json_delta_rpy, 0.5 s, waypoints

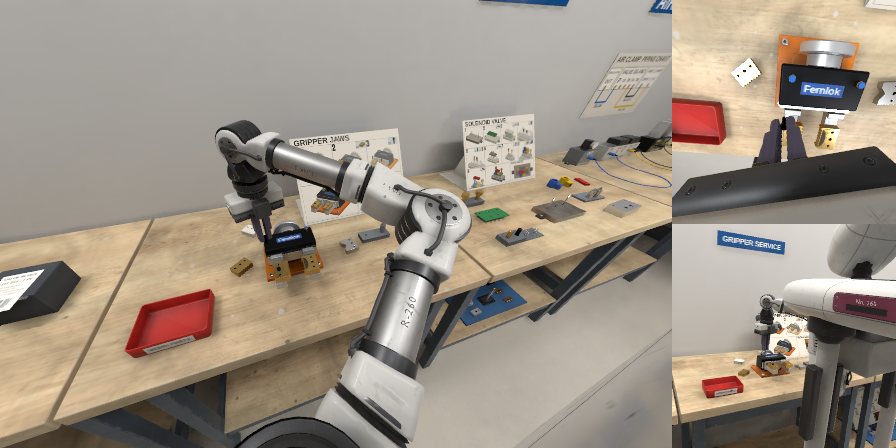R 701 -33 1027, -1 0 -100, 24 -97 0, 9. Base. Camera 249 -34 1385, 73 -31 -61, -39 -92 0

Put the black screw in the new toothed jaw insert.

{"arm": {"position": {"x": 57.5, "y": 84.1, "z": -36.8}, "rotation": {"roll": 0.2, "pitch": -0.1, "yaw": -13.7}, "grip": 0.00}, "base": {"forward": -0.1, "left": 0.1, "turn_left": 0.0}}
